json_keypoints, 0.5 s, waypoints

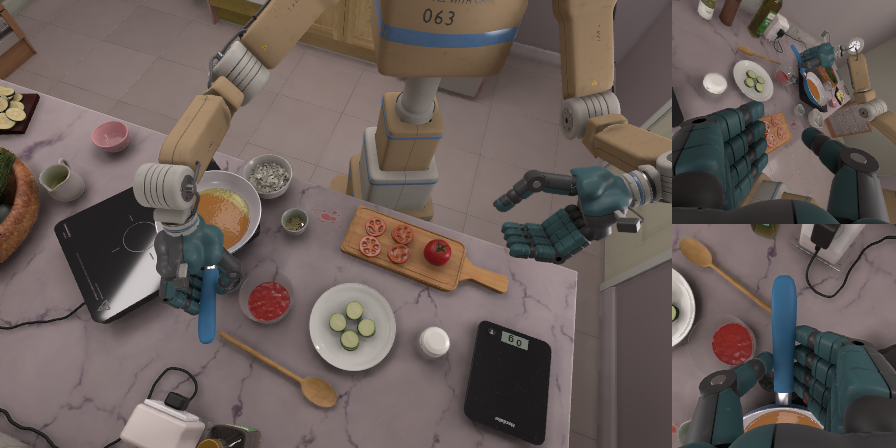R 629 -567 119, 31 4 -95, 10 -99 -1, 25, tips 0 -26 179, 43 24 183, 14 24 183, -14 24 183, -43 24 183. L 574 39 274, 2 -87 -50, -58 -42 70, 52, tips 0 40 180, 43 -38 183, 14 -38 183, -14 -38 183, -43 -38 183. Camera 897 -348 879, -47 7 -88, 6 100 5
{"right": {"points": [591.5, -571.2, 232.7, 626.4, -544.4, 118.8, 630.8, -588.7, 118.5], "thumb": [0.0, -26.2, 179.2], "index": [42.7, 24.1, 182.8], "middle": [14.2, 24.1, 182.8], "ring": [-14.2, 24.1, 182.8], "little": [-42.7, 24.2, 182.8]}, "left": {"points": [571.8, 142.7, 334.0, 553.6, 23.8, 299.1, 595.2, 53.8, 248.9], "thumb": [0.0, 39.9, 180.2], "index": [42.7, -37.6, 183.3], "middle": [14.2, -37.6, 183.3], "ring": [-14.2, -37.6, 183.3], "little": [-42.7, -37.6, 183.3]}}

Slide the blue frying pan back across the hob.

{"right": {"points": [579.4, -673.7, 232.4, 619.2, -678.1, 118.2, 604.4, -704.2, 118.0], "thumb": [0.0, -5.4, 171.3], "index": [42.7, 15.9, 180.4], "middle": [14.2, 15.9, 180.4], "ring": [-14.2, 14.1, 179.8], "little": [-42.7, 15.9, 180.4]}, "left": {"points": [571.8, 142.6, 334.0, 553.4, 23.5, 299.4, 595.3, 53.7, 248.8], "thumb": [0.0, 40.4, 180.2], "index": [42.7, -36.6, 183.2], "middle": [14.2, -38.4, 183.3], "ring": [-14.2, -38.4, 183.3], "little": [-42.7, -36.6, 183.2]}}
